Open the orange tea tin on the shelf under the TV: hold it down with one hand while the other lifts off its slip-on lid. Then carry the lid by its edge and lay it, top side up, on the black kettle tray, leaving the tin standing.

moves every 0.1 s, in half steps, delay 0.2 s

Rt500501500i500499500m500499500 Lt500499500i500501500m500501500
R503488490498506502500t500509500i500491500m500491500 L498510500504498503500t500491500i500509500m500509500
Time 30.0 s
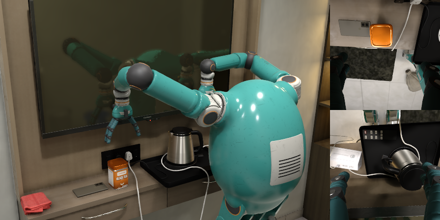C518 R552653712500600500414500449126t500425646i512574647m488574647e611595756 L457661652501600500586499551126t500575645i512426647m488426647e479578586

R507470475497514508500t500512500i500488500m500488500 L492524499511496507500t500492503i500505502m500505502
R509452461496520513500t500506502i500496501m500496501 L488536500515496510500t500478505i500517504m500517504
R510442448494526515500t500521503i500485503m500485503 L488548500518496512500t500498499i500503499m500503499
R505442445494530517500t500500499i500498499m500498499 L488556500516494512500t500502497i500501498m500501498
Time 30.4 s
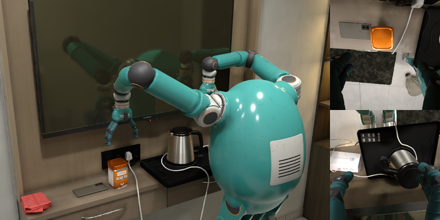C518 R553647707494600499410494457111t500435646i512564647m488564647e612592756 L455666652496600507585500553115t500566648i512433648m488433648e481576585

R497446446492530517500i500499499m500499499 L486560500513496510500t500507496i500497497m500497497
R488456449490530515500t500494497i500506498m500506498 L490558501509498507500t500498500i500502500m500502500
R478464450490530515500t500515501i500489501m500489501 L492550501504498503500t500477502i500518502m500518502
R466472454488530518500t500501500i500501500m500501500 L496532501t500499500i500500499m500500499
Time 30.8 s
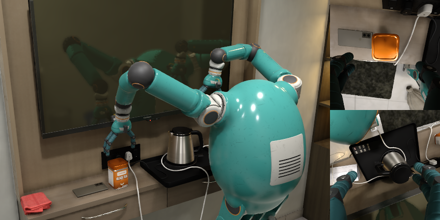C518 R552635695481598496404480480107t500437646i512562647m488562647e612583752 L452679653489598516583500556112t500565646i512436647m488436647e479578586

R456482457488530518500t500497499i500501499m500501499 Li500496499m500496499
R448492458486530516500
R441498461486530516500e467490476 L500500500
R433506464484528516500e465496476 Lt500502499
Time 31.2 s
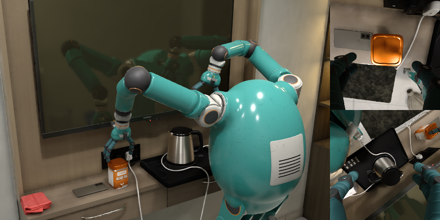C518 R542631685467594494406467504105t500439646i512561647m488561647e606579748 L452683653488598517583500556108t500563646i512438647m488438647e477581586

R429512465484528516500
R425520467482528516500
R424526469482526518500
R422532474480526517500
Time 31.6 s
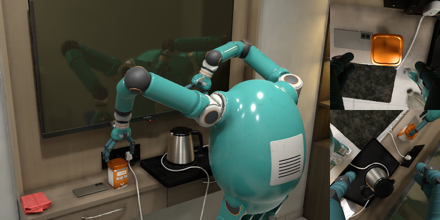C518 R526633677455589491414459528107t500437645i512562647m488562647e597580742 L452683653488598517583500556111t500564645i512436647m488436647e477581586

R420538474480526517500
R418544476478526517500
R421546478478526515500
R423552480478524515500
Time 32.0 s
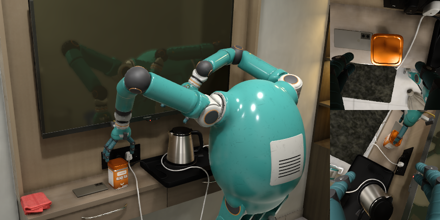C518 R508641672442581489427455551108t500437645i512562647m488562647e586589737 L452683653488598517583500556111t500565645i512436647m488436647e477581586

R427556481476522515500
R432560484476522515500e469574482
R434564486474522515500e473580481
R438568488474522515500
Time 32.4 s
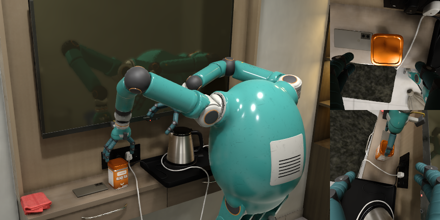C518 R491653668432572486442459570108t500437645i512562647m488562647e578603733 L452683653488598517583500556111t500565645i512436647m488436647e477581586

R446572489474522515500
R454574490472520516500
R463576491471518514500e505610479
R475576493471518514500e516610480
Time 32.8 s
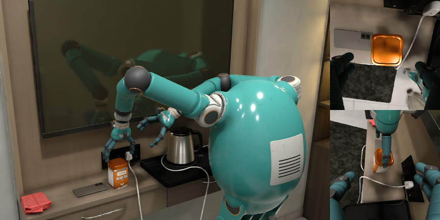C518 R479668665422560484459469586108t500437645i512562647m488562647e575625728 L452683653488598517583500556111t500565645i512436647m488436647e477581586

R485576494470518514500e526614481
R495578495470516514500e537618477 L500500500
R501576496471514514500e547616470
R506568497475512511500e548602468
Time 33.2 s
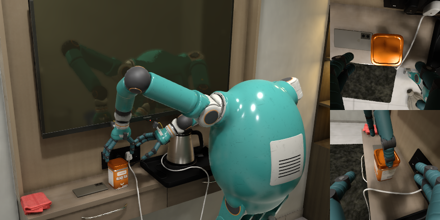C518 R475685663414548483473486595108t500437645i512562647m488562647e579649723 L452683653488598517583500556111t500565645i512436647m488436647e477581586

R506554497479510509500e544586466
R504534498487508506500
R502514500
R500502500500500502500
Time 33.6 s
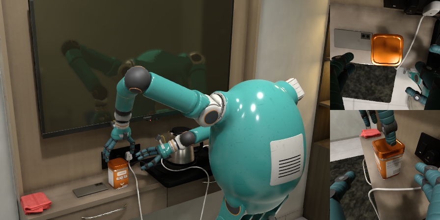C518 R476697662410540483481500598108t500437645i512562647m488562647e588668716 L452683653488598517583500556111t500565645i512436647m488436647e477581586

hold
Lt500499500i500501500m500501500
R500500502 L499516504498500498500t500494500i500505500m500505500
L499540510493500495500
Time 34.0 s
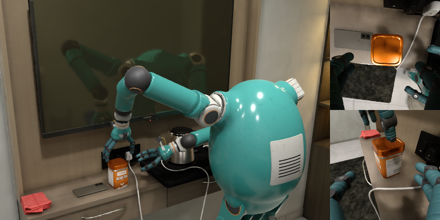C518 R476697662410539483481500598108t500437645i512562647m488562647e589669716 L452683653488598517583500556111t500564645i512437647m488437647e477581586

L494550517489498491500i500505500m500505500
L489548522482498488500i500505500m500505500
L488536520482500488500t500499500i500505500m500505500
L492522515487500492500t500498500i500505500m500505500
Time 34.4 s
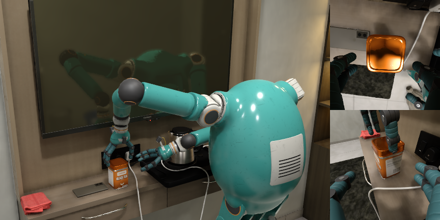C518 R476697662410539483481500598108t500437645i512562647m488562647e589668716 L451692656495600508582500557100t500559645i512442647m488442647e469598587

L495510511493500495500t500497500i500505500m500505500
Lt500497500i500505500m500505500
L500502500498500500500t500497500i500505500m500505500
Lt500496500i500505500m500505500
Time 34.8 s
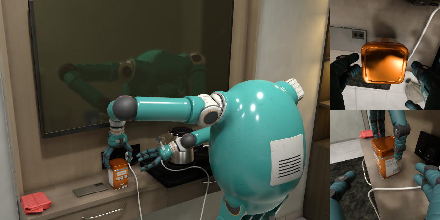C518 R476697663410539483481500598108t500437645i512562647m488562647e589668716 L450696658500600502583499556091t500556645i512448647m488448647e466609590

L500500500t500496500i500505500m500505500
Lt500496500i500505500m500505500
Lt500496500i500499500m500499500
Lt500496500i500499500m500499500
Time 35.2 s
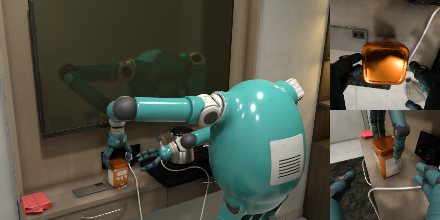C518 R476697663410539483481500598108t500437645i512562647m488562647e589668716 L450696658499600501582500557082t500552645i512453647m488453647e466609590

Lt500496500i500498500m500498500
Lt500496500
Lt500496500
Lt500491500i500508500m500508500
Rt500502500i500499500m500499500 Lt500473496i500523498m500523498
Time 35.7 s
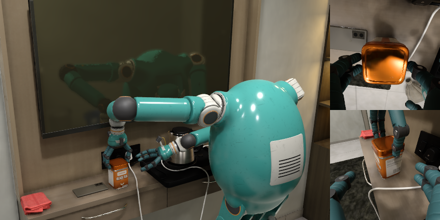C518 R476697663410539483481500598108t500437645i512562647m488562647e589668716 L450696658499600501583500557079t500547645i512451647m488451647e466609590

Rt500506500i500495500m500495500 L502500500500502500500t500457488i500536494m500536494
L508498501500508500500t500454486i500537493m500537493
Ri500495500m500495500 L516498502500512500500t500453484i500539492m500539492
Ri500495500m500495500 L523498503500516500500
R490510501498498502500t500501500i500495500m500495500 L525498503500518500500
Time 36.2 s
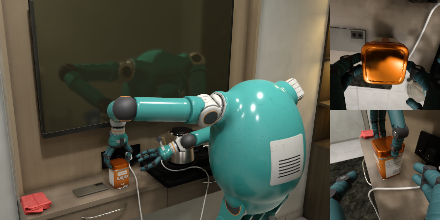C518 R476697663410539483481500598098t500442645i512557646m488557646e589669716 L451696658499600501585500552075t500545645i512453646m488453646e466608590

R476528505497492506500t500502500i500495500m500495500 L525498503500520500500
R462538503497490508500t500503500i500495500m500495500 L522498501500518500500
R451536498499490510500t500504500i500495500m500495500 L518500502500514500500
R455528494499492508500t500504500i500495500m500495500 L510500501
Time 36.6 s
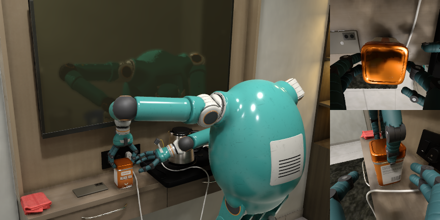C518 R471702663409535478477500597090t500444645i512552646m488552646e588670712 L457696659499600501592500540074t500545645i512453646m488453646e466608589

R465520494499494504500t500504500i500495500m500495500
R479510497498496502500t500503500i500495500m500495500
R492502499t500504500i500495500m500495500
R498500500t500504500i500495500m500495500
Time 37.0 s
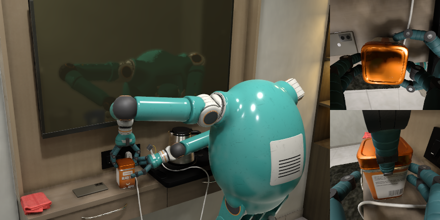C518 R463707662409531473471500596080t500449645i512546646m488546646e583669704 L458696659499600501593500537074t500545645i512453646m488453646e466608589

Rt500504500i500495500m500495500
Rt500504500i500500501m500495500
R500500498t500504500i500501500m500500501
Rt500504500m500501500
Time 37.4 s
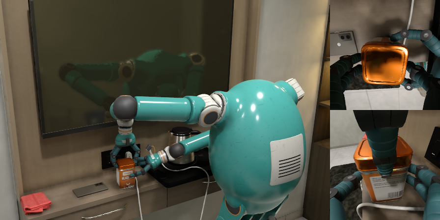C518 R463707662409531473472500596072t500453645i512543647m488542646e583669703 L458696659499600501593500537074t500545645i512453646m488453646e466608589

Rt500505500
Rt500501500
Rt500518498i500485499m500485499
Rt500534492i500471496m500471495
Rt500545484i500462491m500462490 L500500500500502500500
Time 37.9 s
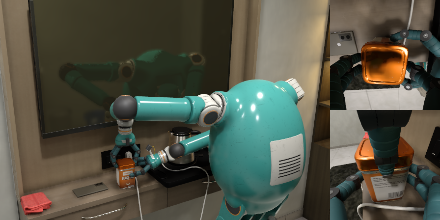C518 R463707662409531473471500596069t500457645i512544646m488543647e583669703 L458696659499600501593500537074t500545645i512453646m488453646e466608589

Ri500464491e497492504
Rt500546482i500462490m500462489e493488509
Rm500462490e493488509
R500502500
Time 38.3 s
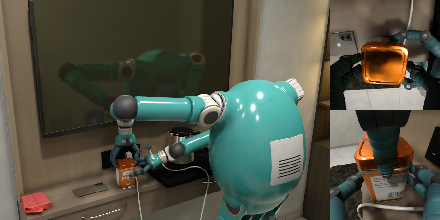C518 R463707662409531473472500596066t500459645i512542647m488541646e582667704 L458696659499600501593500536074t500545645i512453646m488453646e466608589

R500508500e498496500 L500498500
R502512500e498500496 L500496500
R502514502 L500494502
R500516502 L500488502
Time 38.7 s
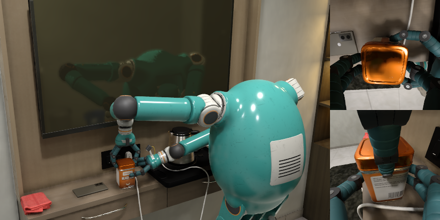C518 R463707662409530473472500596066t500459645i512542646m488542646e581666704 L458696658499600501593500537074t500545645i512453646m488453646e466608589

L500484502
L500480502
L498484500
R501512504 L498486500
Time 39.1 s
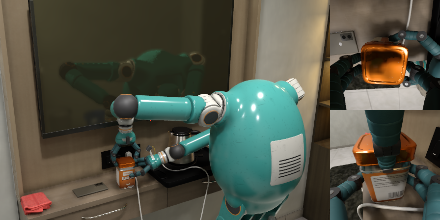C518 R463707661409530473471500596066t500459645i512543646m488542646e582667704 L458693659499600501593500536074t500545645i512453646m488453646e466606589

R501508504 L498486502
R501504504 L498490500
hold
L500498500
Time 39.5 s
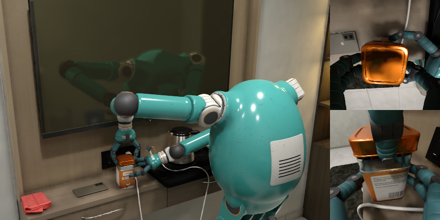C518 R463707662409530473472500596066t500459645i512542647m488542646e581666704 L458690659499600501593500536074t500545645i512453646m488453646e467604589

hold
hold
R500502502t500531492i500474496m500474496
Rt500508499i500494500m500494500e504506498
Rt500499500i500501500m500501500
